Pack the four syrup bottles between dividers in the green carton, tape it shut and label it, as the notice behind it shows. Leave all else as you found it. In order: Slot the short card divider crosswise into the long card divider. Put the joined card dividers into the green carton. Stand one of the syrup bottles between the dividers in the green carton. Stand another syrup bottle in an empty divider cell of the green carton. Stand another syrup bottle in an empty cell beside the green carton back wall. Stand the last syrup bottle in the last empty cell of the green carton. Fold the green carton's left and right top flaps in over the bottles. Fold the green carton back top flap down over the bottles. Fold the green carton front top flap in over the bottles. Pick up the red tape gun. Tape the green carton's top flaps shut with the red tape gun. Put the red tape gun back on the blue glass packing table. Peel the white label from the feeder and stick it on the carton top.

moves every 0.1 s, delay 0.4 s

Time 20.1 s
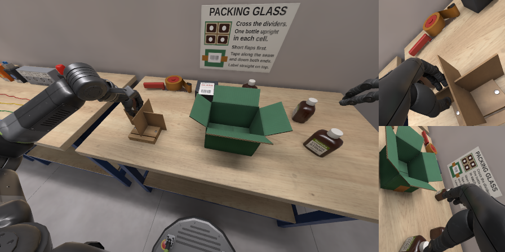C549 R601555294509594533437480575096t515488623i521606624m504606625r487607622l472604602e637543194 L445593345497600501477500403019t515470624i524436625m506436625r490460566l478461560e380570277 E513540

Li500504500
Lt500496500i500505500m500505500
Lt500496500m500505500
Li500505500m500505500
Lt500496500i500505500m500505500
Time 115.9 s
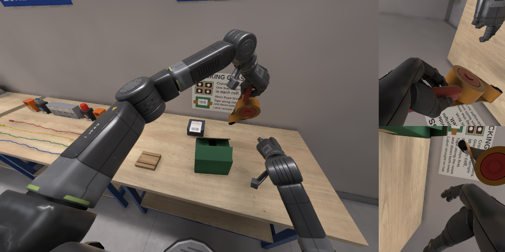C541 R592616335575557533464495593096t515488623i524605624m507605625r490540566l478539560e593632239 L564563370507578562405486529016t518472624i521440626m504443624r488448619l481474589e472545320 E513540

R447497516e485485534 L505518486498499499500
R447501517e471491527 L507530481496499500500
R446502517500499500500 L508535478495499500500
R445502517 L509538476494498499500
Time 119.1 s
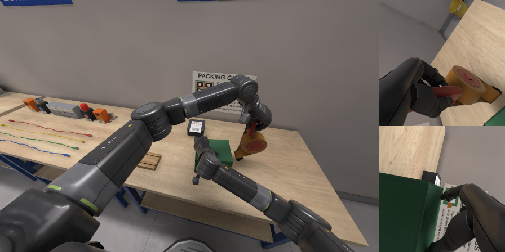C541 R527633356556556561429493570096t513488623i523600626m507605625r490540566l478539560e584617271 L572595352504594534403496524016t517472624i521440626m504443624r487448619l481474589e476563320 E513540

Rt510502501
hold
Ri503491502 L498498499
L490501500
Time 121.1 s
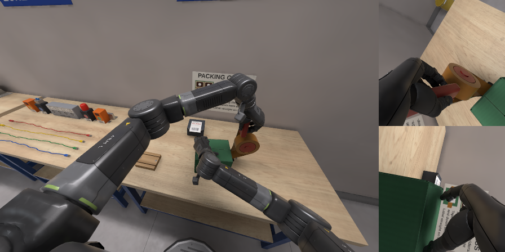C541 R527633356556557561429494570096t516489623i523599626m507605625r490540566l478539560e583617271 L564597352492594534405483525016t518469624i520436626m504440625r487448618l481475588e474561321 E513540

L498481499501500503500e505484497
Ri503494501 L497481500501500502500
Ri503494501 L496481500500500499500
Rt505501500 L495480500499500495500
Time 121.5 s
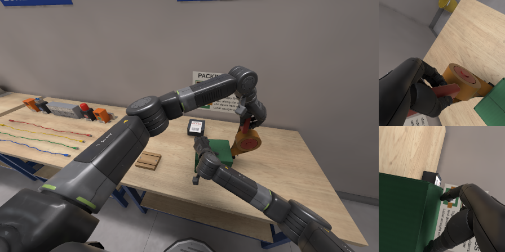C541 R527633356556557561429494570096t516489623i523597627m507605625r490540566l478539560e584617271 L564591352494594534404484525016t518469624i520437626m504440624r487448618l481475588e473559321 E513540

L495479499500500495500
L494480499
Ri504494501 L497483498
Ri504494501 L498491499
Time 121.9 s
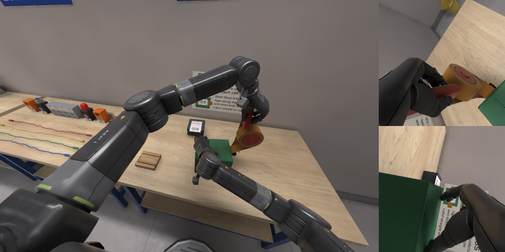C541 R527633356556557561429494570096t516489623i523598626m507605625r490540566l478539560e584617271 L564584352496594534404487525016t518470624i520437626m504441624r487448618l481475588e473554321 E513540

L500496499
Rt505502501i504492502
Rt506503500
hold
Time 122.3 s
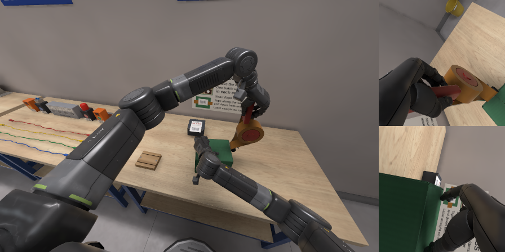C541 R527633356556556561429494570096t515488623i523598626m507605625r490540566l478539560e584617271 L563577352499594534404490525016t517471624i520438626m504441624r487448619l481475588e471553321 E513540

Rt506504500i504493501
Rt508504501i504494501
hold
Rt508503501
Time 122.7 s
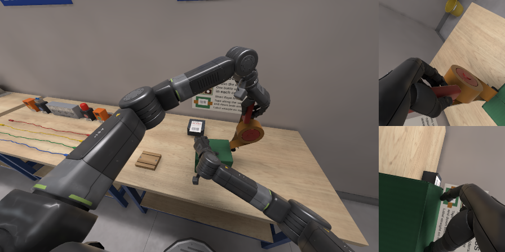C541 R527633356556556561429494570096t515488623i523598627m507605625r490540566l478539560e584617271 L563577352499594534404490525016t517471624i520438626m504441624r487448619l481475588e471552321 E513540

Rt508503501i504494501
Rt506503500
hold
Rt505503500
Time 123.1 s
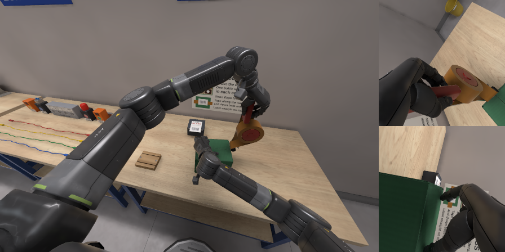C541 R527633356556556561429494571096t516489623i523598626m507605625r490540566l478539560e584617271 L563577352499594534404490525016t517471624i520438626m504441624r487448619l481475588e471552321 E513540

Rt506502501
Rt505502501
Rt503502500i504493501
Rt503503500
Ri504493501
Rt503502501i504493502
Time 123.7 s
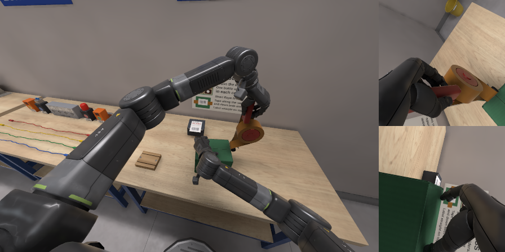C541 R527633356556556561429494571096t516490622i523598626m507605625r490540566l478539560e584617271 L563577352499594534404490525016t517471624i520438626m504441624r487448619l481475588e471552321 E513540

Ri504492502
Ri504491502
Ri504493501 L498498499500500499500
L492501501498499498500
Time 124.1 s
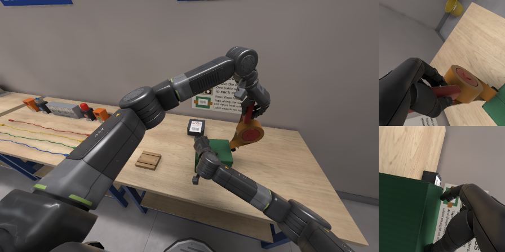C541 R527633356556556561429494571095t515491622i523598626m507605625r490540566l478539560e584617271 L563577352499594534404490525016t517471624i520438626m504441624r487448619l481475588e471552321 E513540

Ri504494501 L486504503497499497500
Rt504501500 L486508503
L492509501499500498500
L497506499
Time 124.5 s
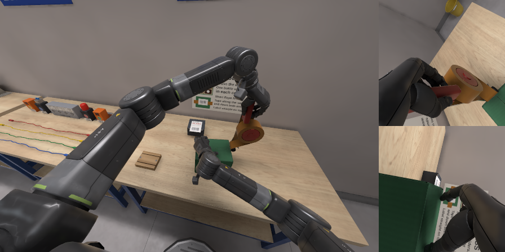C541 R527633356556556561430493571095t515491623i523597627m507605625r490540566l478539560e584617271 L563577352499594534404490525016t517471624i520438626m504441624r487448619l481475588e471552321 E513540

hold
L500502499
Ri504494501
hold
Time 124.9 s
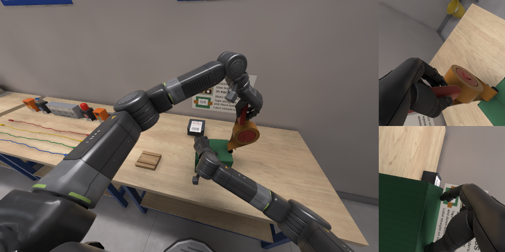C541 R527633356556556561430494571094t516492623i523597626m507605625r490540566l478539560e584617271 L558581353502595532403493524016t517471624i520439626m504441624r487448619l481475588e466556323 E513540

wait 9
Ri504493501
hold
hold
Ri504492502
hold
hold
Ri504493501
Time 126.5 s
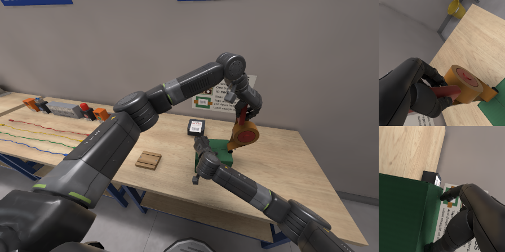C541 R527633356556556561430493571094t516492623i523597626m507605625r490540566l478539560e584617271 L558581353502595532403494524016t517471624i520439626m504441624r487448619l481475588e466556323 E513540

Ri504494501
Rt503502501i504495501 L499502499
R502505499498500499500t503501500i505496500m500501500 L498502500500499501500
R503498495498499500500i505497500 L496502500
R505486488499498501500 L495503500
R507479476500496503500 L494502500
R509479465502493506500t498497501i499503500e530499481 L493502499
R511491457503491508500t497496500i497509498e537502470 L493502499
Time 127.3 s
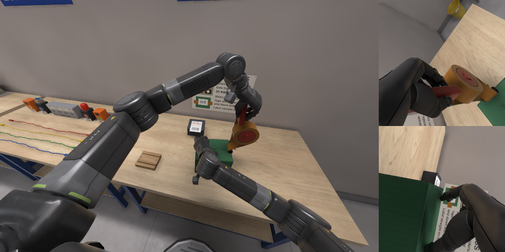C541 R527633356556557561429493571094t516492623i523597627m507606625r490540566l478539560e584617271 L558581353502595532403494524016t517471624i520439626m504441624r487448619l481475588e465556323 E513540

R512501454503491508500t497496500i496510498 L494502499
R509511462502493507500 L494502499
R505516477501496504500i499503499 L493502500
R501520491500498502500 L493503501
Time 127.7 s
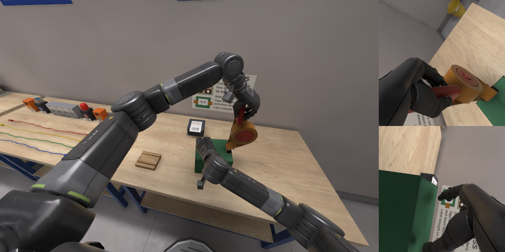C541 R529627348549559564426490566094t518492623i528595627m507606625r490540566l478539560e591617267 L556581353501595532403493524016t517471624i520439626m504441624r487448619l481475588e464556323 E513540

R500521498 L492503501
R499516500
Ri500504499 L496502500
R500504499i502504499
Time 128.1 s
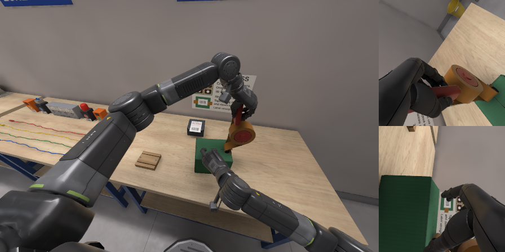C541 R532630334537561570421480558096t515488623i524605624m507606625r490540566l478539560e603619254 L554581354501595532403493524016t517471624i520439626m504441624r487448619l481475588e461557324 E513540

Ri503504499
Ri504503499
L496502500
Ri505502499 L489502501500500499500e488502501
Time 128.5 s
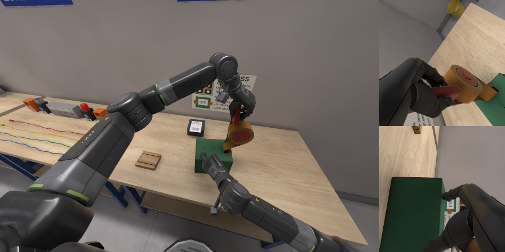C541 R533636333535561571421479557096t515488623i521603625m507606625r490540566l478539560e604621250 L552581354501595532403494524016t517471624i520439626m504441624r487448619l481475588e460557324 E513540

L481503502500500498500e479504502
Ri506502499 L476503503500500498500e476504502
L475503502500500498500
Ri506501500 L476503502500500497500
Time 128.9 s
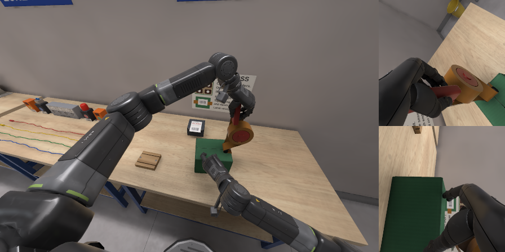C541 R533636333535561571421479557096t515488623i521606624m507606625r490540566l478539560e604621250 L552581354501595532403493524016t517471624i520439626m504441624r487448619l481475588e460557324 E513540

L476503502499500497500
Ri506501500 L476504502499501497500
L476504502499500497500
Ri506500500 L476504502500500497500
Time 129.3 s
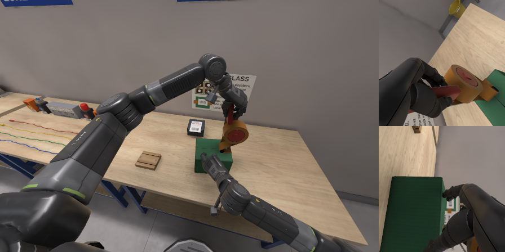C541 R533636334535561571421479557096t515488623i523606624m507606625r490540566l478539560e604621250 L545581355504595532403497524016t517471624i520439626m504441624r487448619l481475588e451559325 E513540

L476504503500500498500
L476504503499500498500
L476504503499500498500
L476504502499500497500
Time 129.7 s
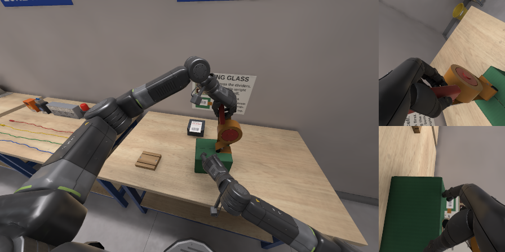C541 R533636334535561571421478558096t515488623i523606624m507606625r490540566l478539560e604621250 L536581355510594531403503524016t517471624i520439626m504441624r487448618l481475588e441563324 E513540

L476504502500500497500
Ri506499500 L475505502500500497500
L475506502499501497500
Ri506498500 L475507502499500496500e475508490
